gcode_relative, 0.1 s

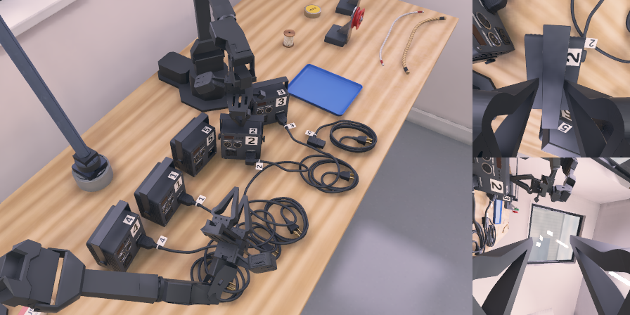R 445 51 200, -23 92 31, -21 -36 91, 48. L 287 300 132, 0 0 -100, 47 -88 0, 32. Camera 700 -362 928, -34 53 -78, 84 54 0

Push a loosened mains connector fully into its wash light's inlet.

T2 G91 G1 X0.0 Y0.0 Z0.0 A0.0 B0.0 C0.0 S8.4
